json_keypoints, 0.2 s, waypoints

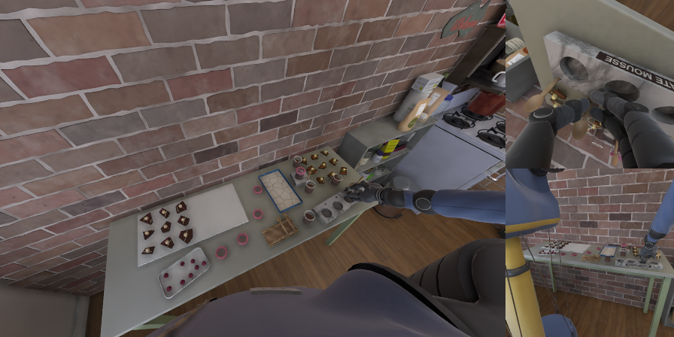R 566 -667 62, 68 5 -73, -44 83 -35, 0, tips 0 -12 177, 15 10 178, -15 11 179. Base. Camera 129 -26 883, 64 -12 -76, -19 -98 -1
{"arm": {"points": [484.7, -672.8, 149.7, 570.7, -675.3, 65.5, 562.0, -658.8, 58.5], "thumb": [0.0, -11.7, 176.6], "index": [15.2, 10.1, 178.0], "middle": [-15.2, 11.1, 178.9]}, "base": [0.0, 0.0, 0.000]}

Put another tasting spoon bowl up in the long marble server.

{"arm": {"points": [484.8, -672.8, 149.6, 572.2, -678.0, 66.6, 560.7, -656.1, 57.2], "thumb": [0.0, -15.9, 176.6], "index": [15.2, 14.2, 178.0], "middle": [-15.2, 14.7, 178.9]}, "base": [-0.1, 0.0, -0.001]}
